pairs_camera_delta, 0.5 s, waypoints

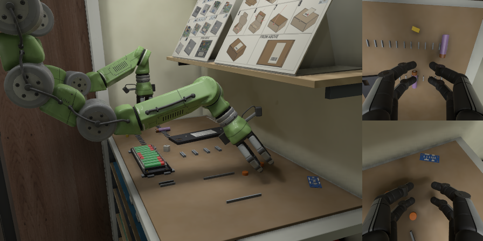R 232 116 940, 64 77 8, -10 18 -98, 35, tips 19 -25 147, 18 26 146, -18 25 147, -18 -25 146. L -153 -22 1446, 6 97 25, -33 -22 92, 25, tips 18 21 147, 18 -20 147, -18 -21 147, -18 20 147. Base. Camera 1279, -5 -97 -25

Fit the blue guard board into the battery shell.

R: position x=+135 y=+7 z=-44 rotation rx=+3.1 ry=+9.8 rz=-7.2 grip=+1 thumb thumb_x=+0 thumb_y=+0 thumb_z=+0 index index_x=+0 index_y=+0 index_z=+0 middle middle_x=+0 middle_y=+0 middle_z=+0 ring ring_x=+0 ring_y=+0 ring_z=+0 | L: position x=+0 y=+0 z=+0 rotation rx=-0.1 ry=+0.0 rz=+0.0 grip=-1 thumb thumb_x=+0 thumb_y=+1 thumb_z=+0 index index_x=+0 index_y=+0 index_z=+0 middle middle_x=+0 middle_y=+0 middle_z=+0 ring ring_x=+0 ring_y=+0 ring_z=+0 | base forward=+0 left=+0 turn_left=+0.0
